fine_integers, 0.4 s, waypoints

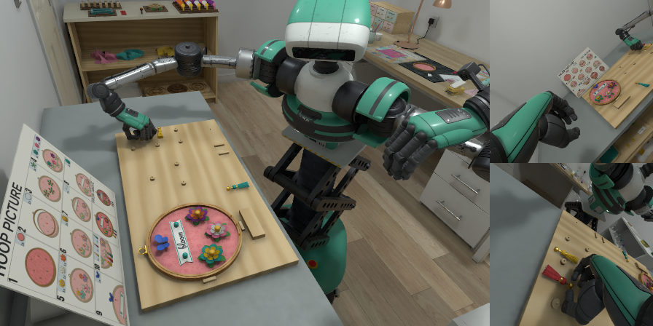R 522 -405 837, 1 0 -100, -79 62 0, 9, tips 18 30 107, 18 64 107, 6 43 74, -10 40 66, -22 39 60. L 440 382 1157, 20 -16 -97, -77 59 -26, 12, tips 15 -33 125, 21 -60 125, 4 -60 126, -12 -61 122, -28 -63 109. Base. Camera 969 501 1504, -58 -53 -61, -71 70 6
52215,-40478,83690,-13709,28178,-7,861,1775,3000,10654,1795,6395,10743,629,4327,7447,-1009,4035,6639,-2169,3867,5965,43992,38232,115666,-13326,27022,-3596,1196,1472,-3326,12472,2105,-6013,12533,412,-6033,12565,-1247,-6114,12175,-2752,-6302,10931,0,0,0

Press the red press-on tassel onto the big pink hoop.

52219,-40482,83696,-13707,28178,-6,0,1775,3491,10653,1906,5483,10835,626,4326,7501,-1005,4093,6617,-2143,3859,5958,44044,38269,115613,-13326,27023,-3596,1210,1460,-3291,12461,2103,-6011,12560,413,-6047,12571,-1249,-6075,12178,-2733,-6338,10930,3,-48,14
